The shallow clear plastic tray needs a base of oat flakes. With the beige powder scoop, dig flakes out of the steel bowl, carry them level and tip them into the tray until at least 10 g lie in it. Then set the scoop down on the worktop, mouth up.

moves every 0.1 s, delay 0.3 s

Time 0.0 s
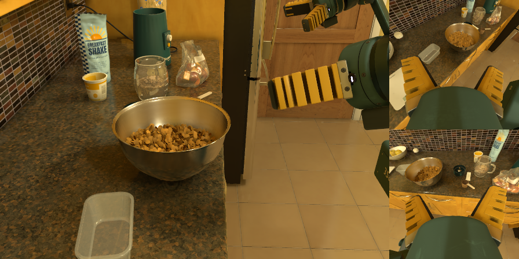C529 R565559503408537487483494598087e641481459 L536546359443546568579510560087e637484310

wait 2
R498502502501500500500
R494505504502500499500
R490508507503500498500
R488511509505500497500
R485515511506501497500
R481519512507501496500
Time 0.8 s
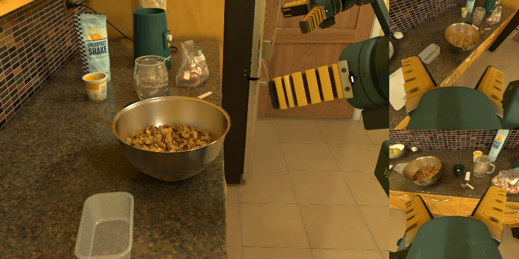C529 R564561504409539487483492598087e641481460 L536546359443546568579510560087e637484310

R477521514508500496500
R475524514509500495500
R474527514509500495500
R473529514509500495500e484516529
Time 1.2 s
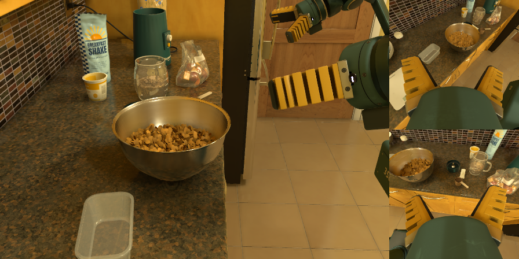C529 R556568509411544492483484597087e636484467 L536546359443546568579510560087e637484310

R471531513509500494500e486520533
R469533513508500494500e487524535
R468534510507500494500e486527535
R470535508506500494500e488530535
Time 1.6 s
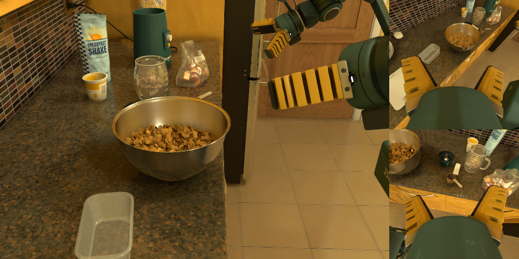C529 R545579515414551497481472594087e628489478 L536546359443546568579510560087e637484310

R471533505505499494500e490532534
R473531503503499493500e492535533
R475529501501499493500e495537532
R477526500500499494500e498539531
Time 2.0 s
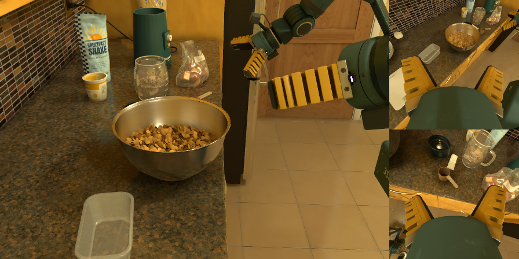C529 R531594519419559502477465591087e623501494 L536546359443546568579510560087e637484310

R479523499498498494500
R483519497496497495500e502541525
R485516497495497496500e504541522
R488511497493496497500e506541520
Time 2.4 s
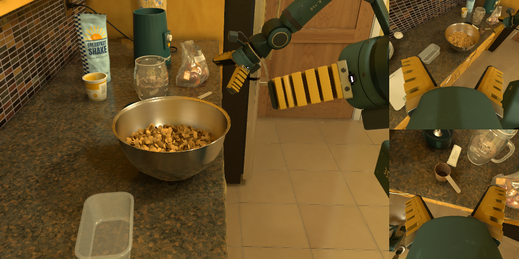C529 R520606519425566501472467590087e620517508 L536546359443546568579510560087e637484310

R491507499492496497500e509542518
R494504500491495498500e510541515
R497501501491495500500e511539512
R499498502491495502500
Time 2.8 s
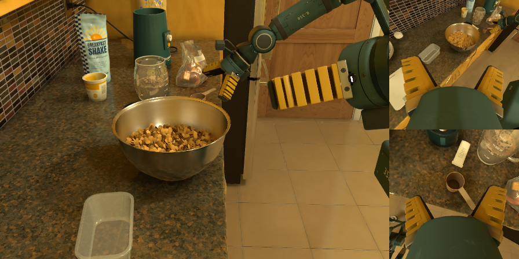C529 R514613518430571491465477591087e622535518 L536546359443546568579510560087e637484310

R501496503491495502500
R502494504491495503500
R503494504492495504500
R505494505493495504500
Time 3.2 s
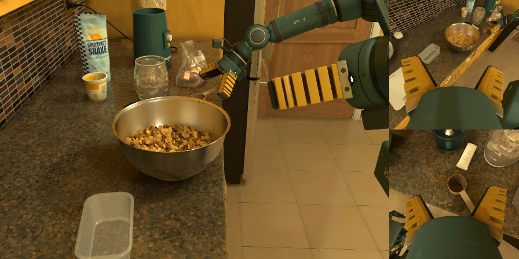C529 R513612519431568474457491590087e628555524 L536546359443546568579510560087e637484310

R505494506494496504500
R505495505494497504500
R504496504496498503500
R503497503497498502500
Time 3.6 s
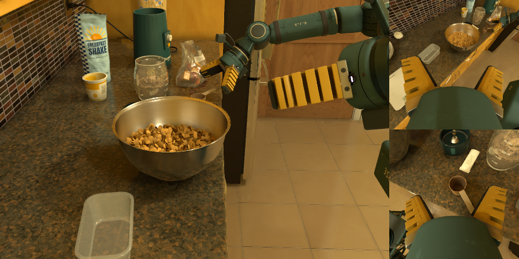C529 R515610521430560463451497587087e632566525 L536546359443546568579510560087e637484310

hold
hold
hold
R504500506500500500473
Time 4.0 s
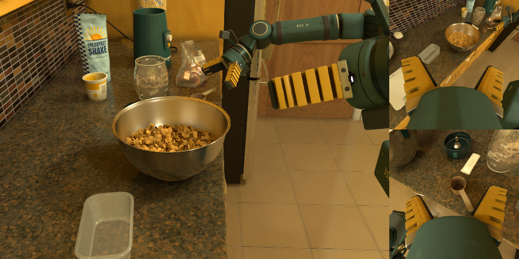C529 R517608522429556458449500586087e633570525 L536546359443546568579510560087e637484310

R507502513500499500500
R505509514
R501517511500499501500
R497522503
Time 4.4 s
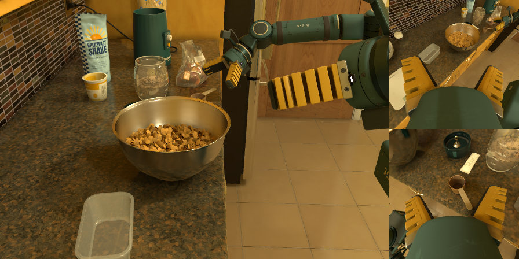C529 R518608525429556457448500586083e634571526 L536546359443546568579510560087e637484310

R495522497
R496515494
R500508495
R501503497
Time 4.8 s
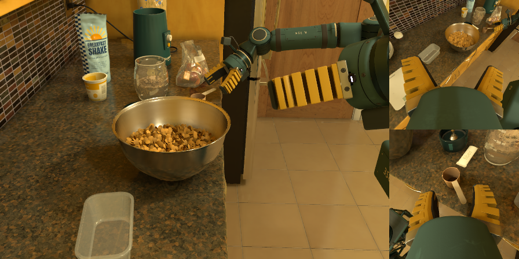C529 R518616527429555456448500585061e633576525 L536546359443546568579510560087e637484310

hold
hold
hold
R500503499500500499500
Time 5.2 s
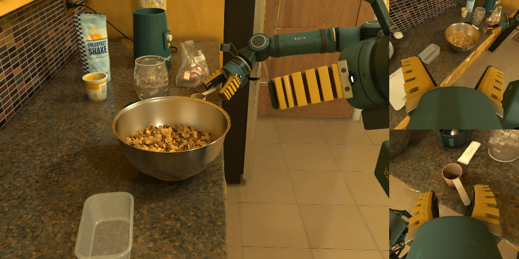C529 R517619525429555457448500585061e632579525 L536546359443546568579510560087e637484310

R500506499
R499505499
hold
R500500500
hold
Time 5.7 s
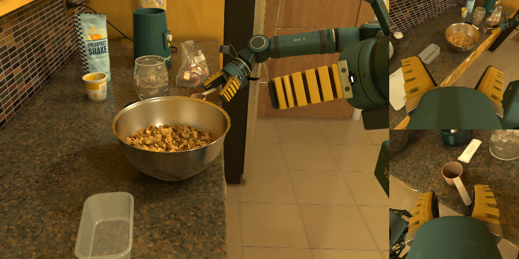C529 R517621525429556457448500585061e632579525 L536546359443546568579510560087e637484310

R500500501500500500460
R500500500500500500460
R500500500500500500460
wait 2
R500500500500500500460
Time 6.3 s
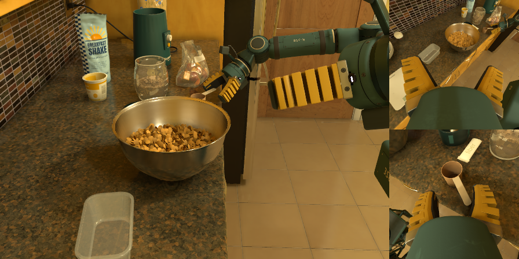C529 R517621525429556457448500585061e632579525 L536546359443546568579510560087e637484310

R500500500500500500472
hold
hold
hold
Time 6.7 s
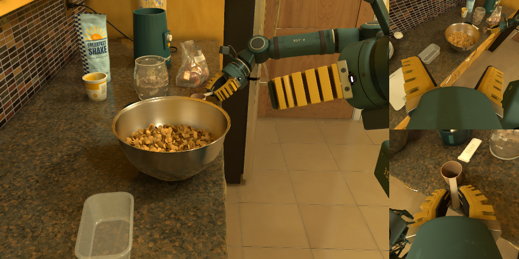C529 R517621525429556457448500585014e632579525 L536546359443546568579510560087e637484310

hold
hold
R500495500
R500488500500500499500
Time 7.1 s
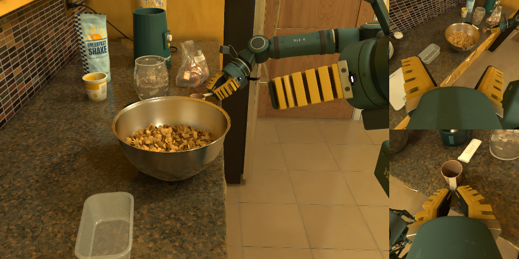C529 R517620525429556457448500585006e632579525 L536546359443546568579510560087e637484310

R499477500501500498500
R498468498503500496500
R497460494505500492500
R496456489507500489500
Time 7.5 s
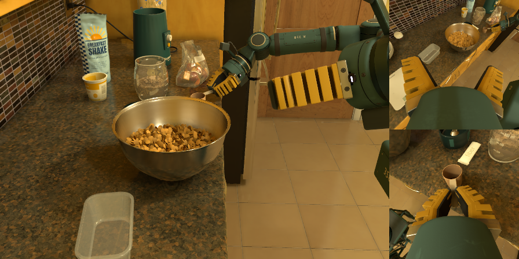C529 R517617525430556457448500585004e632578525 L536546359443546568579510560087e637484310

R494457477509500487500
R492463465510500486500
R491467459510500486500
R491467456510500485500
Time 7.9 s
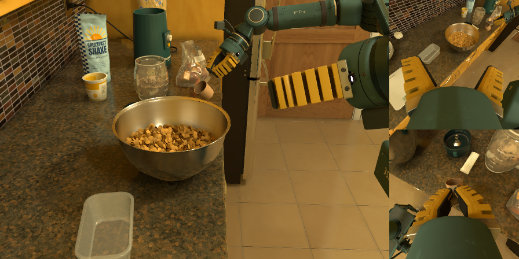C529 R516599522437568462448500585001e630560525 L536546359443546568579510560087e637484310

R491468455510500485500
R490469454510500485500
R490474454510500485500
R490480453510500485500
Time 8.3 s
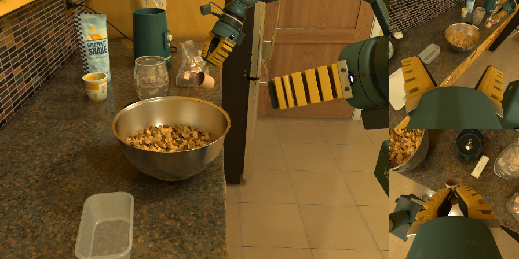C529 R512583501456586475448498585001e617530514 L536546359443546568579510560087e637484310

R489487449511500485500
R488493446511500485500
R488498446510500485500
R489500447510500486500
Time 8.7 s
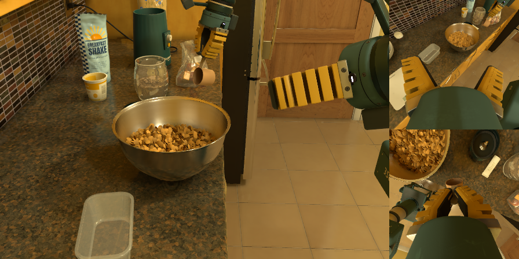C529 R507575481477597490447496585001e601518502 L536546359443546568579510560087e637484310

R489500446510500486500
R489501445510500485500
R489508448511499485500
R489516452511499486500
